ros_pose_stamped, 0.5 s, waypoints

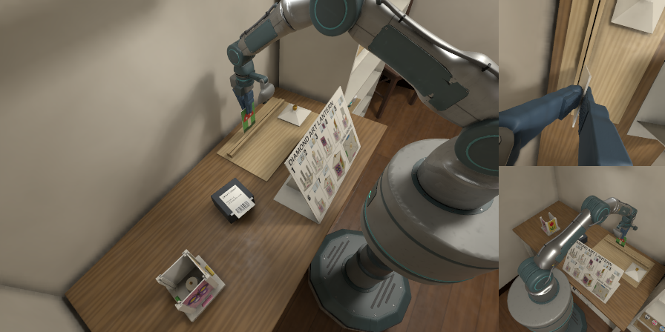R 730 -18 170, 0 0 -100, -100 -3 0, 2. Base. Camera 178 533 823, 44 -40 -80, -76 -65 -9
pose: {position: {x: 0.7301, y: -0.0179, z: 0.1699}, orientation: {x: -0.717, y: 0.698, z: 0.000, w: 0.002}}
gripper: {position: 0.0016}
base: {forward: 0.0000, left: 0.0000, turn_left: 0.000}

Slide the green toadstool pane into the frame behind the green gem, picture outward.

pose: {position: {x: 0.6561, y: 0.1590, z: 0.2080}, orientation: {x: -0.546, y: 0.838, z: -0.001, w: 0.000}}
gripper: {position: 0.0000}
base: {forward: 0.0000, left: -0.0001, turn_left: 0.000}
